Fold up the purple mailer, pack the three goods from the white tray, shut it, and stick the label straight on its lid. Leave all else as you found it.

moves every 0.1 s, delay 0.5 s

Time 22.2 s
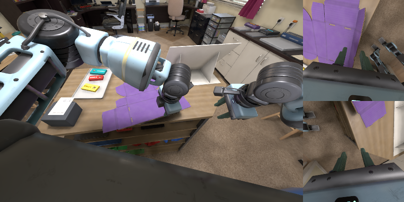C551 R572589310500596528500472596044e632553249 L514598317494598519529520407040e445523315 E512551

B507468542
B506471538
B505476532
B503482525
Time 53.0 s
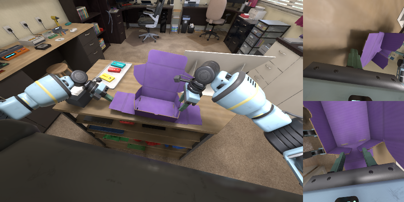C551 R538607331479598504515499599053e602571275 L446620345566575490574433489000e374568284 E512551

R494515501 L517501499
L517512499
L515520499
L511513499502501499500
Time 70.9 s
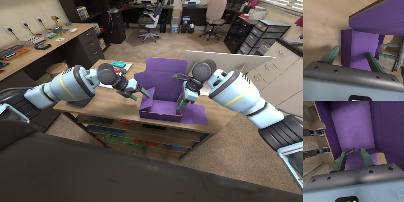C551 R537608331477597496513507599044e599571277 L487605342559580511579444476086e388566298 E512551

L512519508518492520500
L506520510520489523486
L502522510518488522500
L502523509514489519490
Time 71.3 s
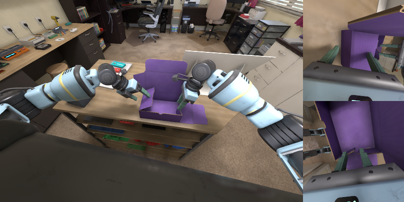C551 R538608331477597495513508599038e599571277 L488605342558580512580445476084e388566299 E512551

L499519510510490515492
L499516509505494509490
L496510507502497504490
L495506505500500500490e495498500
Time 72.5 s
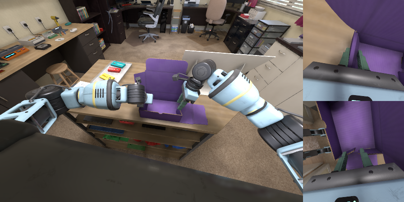C551 R537608331476597494513509599039e599571277 L489617347509583555599498486023e407570308 E512551

L494519504
L494522504
L494525504
L494528504
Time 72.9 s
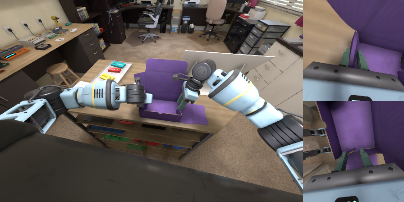C551 R537608331476597495513509599039e598571277 L489617347510583555599497486022e407570308 E512551

L494529504
L493527503497499504490
L493524503496499504490
L493523503496499504490
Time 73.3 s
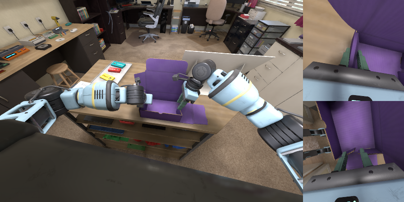C551 R538608332476597495513509599039e598571278 L489618347510582556599497486023e407571308 E512551

hold
hold
hold
hold
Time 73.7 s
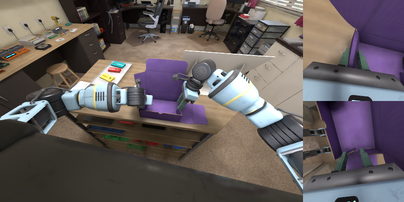C551 R537608332476597495513509599039e598571278 L489619348510582557599497486024e407572308 E512551

L493518502
L493512502
L493507502
L493503502
L493502502
L494502502499499503490
L495502502499499503490
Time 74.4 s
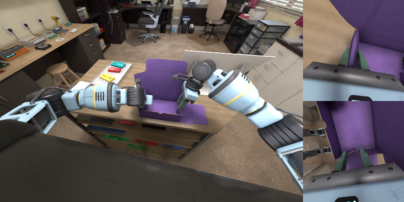C551 R537608332476597495513509599039e598571278 L489619347510582556599497486024e407572308 E512551

L496503502499499503491
L497505502499499503492
L497507502
L498510502
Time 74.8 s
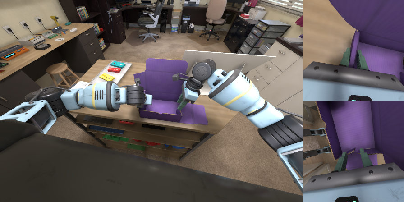C551 R537608331477597494513509599039e599570277 L489619347510583554599498486019e407571307 E512551

L498512502
L498516502e502502499
L498519502e502503499
L499520502
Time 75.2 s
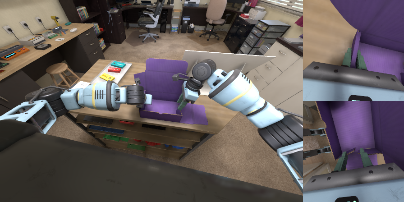C551 R538608331477597494513509599039e599570277 L488619347509583554599498487014e407571307 E512551

L499519502
L499518502499500501500
L499517502499500501496
hold
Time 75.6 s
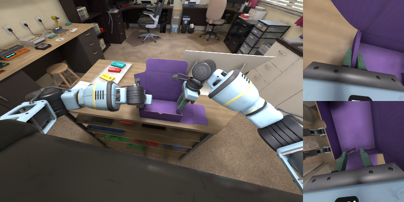C551 R538608332477597495513509599039e599571277 L488620348508583556599499487013e408571308 E512551

hold
hold
hold
L501502503500500500500
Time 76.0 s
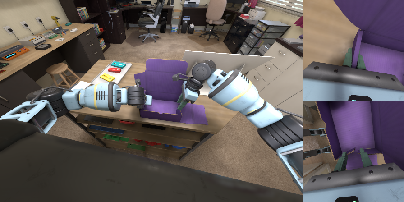C551 R538608332477597495513508599039e599571278 L488621348508584554599499487010e408571308 E512551

hold
hold
hold
L501501502500500500500
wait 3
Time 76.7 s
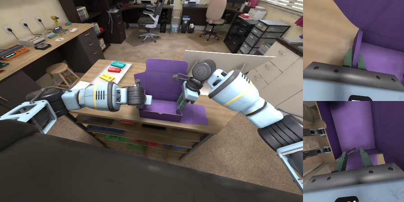C551 R538608331477597494513509599039e599571277 L488621347508584554599499487010e408571307 E512551

L501501502500500500500
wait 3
L501502502500500500503
hold
L500503501
L499510501
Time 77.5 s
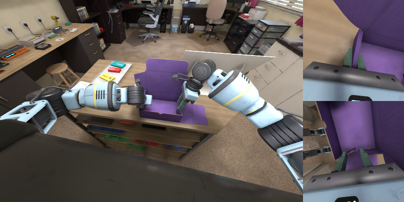C551 R538608331477597494513509599039e599571277 L488621347508584553599499487010e408571307 E512551

L499518501500500501500
L498520501
L498521501500499501496
hold
hold
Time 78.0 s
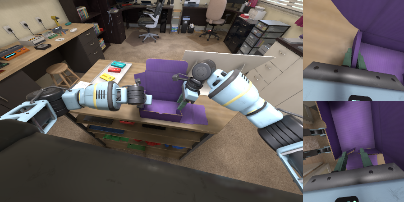C551 R538608331477597494513509599039e599571277 L488621347508584554599499487013e408571307 E512551

L498519502502500502505
L498519502502500502490
hold
hold
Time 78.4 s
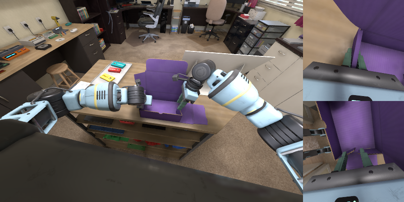C551 R538608332477597495513509599039e599571278 L488622348509585553599498487013e408572308 E512551

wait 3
L498515502
L498510502
L498506502
L498502502
L498500502
L499499502
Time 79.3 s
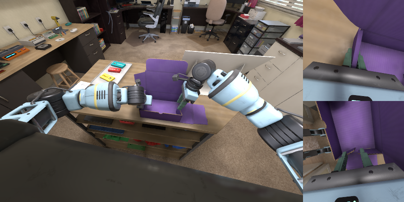C551 R538608332477597495513509599039e599571278 L488622348508585553599499486012e408572308 E512551

L500499502502499500497
hold
hold
hold
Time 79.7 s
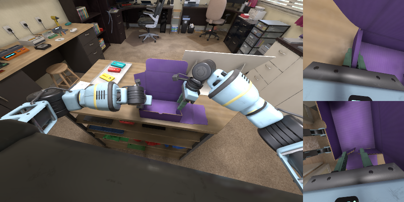C551 R537608331477597494513509599039e599571277 L488621347508585552599499486010e408572307 E512551

hold
hold
L500504502
L500506502
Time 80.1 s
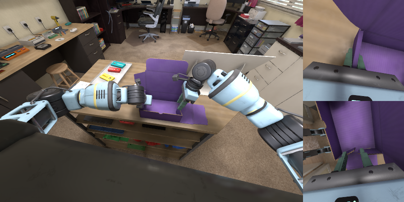C551 R538608331477597494513509599039e599571277 L488621347507585552599500487009e408572307 E512551

L500508502
L500511502
L500514502
L500517503
L500518503
L500519503e500505498
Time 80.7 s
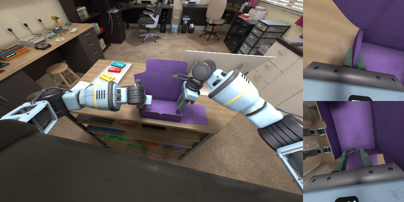C551 R538608331477597494513509599039e599571277 L488621347507585552599500486009e408572307 E512551

hold
hold
hold
L500515502502499501500
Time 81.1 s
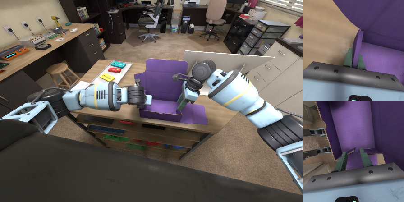C551 R538608332477597495513509599039e599571278 L488622348508585553599499487009e408572308 E512551

L500511502502499502495
L500507502502498502500
L500504502502498503500
L500502502
L500502502502497502500
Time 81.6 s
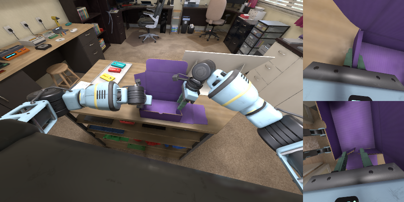C551 R538608332477597495513509599039e599571278 L488622348507585553599500487009e408572308 E512551

hold
hold
L500505502
L500508502
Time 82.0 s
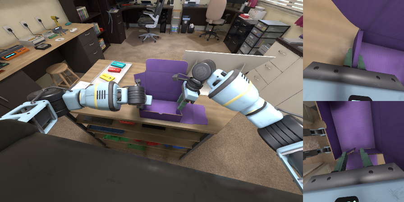C551 R538608331477597494513509599039e599571277 L488621347506585553599501486009e408572307 E512551

L500510502
L499513502
L499516503
L499519503
L499520503
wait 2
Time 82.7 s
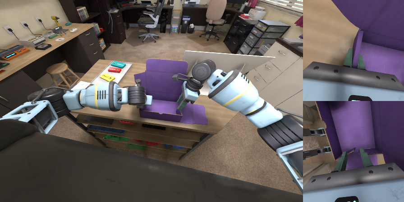C551 R538608332477597494513509599039e599571277 L488622347506585553599501487009e409572308 E512551

hold
hold
R504507500 L499520504502499501510
R506497499 L500519504502500500504
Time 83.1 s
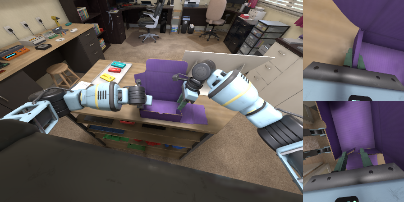C551 R538608332477597494513509599039e599571278 L488622348506585553599501487009e409572308 E512551

R508487499 L500519505502501499500
R509479501500502500490
R518480501496516502500 L499517506
R528484501492530504488 L499516506503500501494
